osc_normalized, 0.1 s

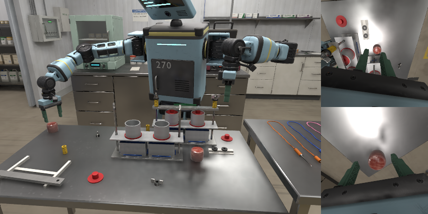R 439 -610 98, -1 0 -100, 99 -17 -1, 79. L 371 339 307, 0 -1 -100, 100 0 0, 29. Base. Camera 1275 376 587, -88 -33 -35, -35 94 0

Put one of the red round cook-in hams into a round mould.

[-0.009, -0.053, -0.017, 0.000, 0.000, 0.000, -0.44, 0.000, 0.000, 0.000, 0.000, 0.000, 0.000, 0.47, 0.000, 0.000, 0.000]
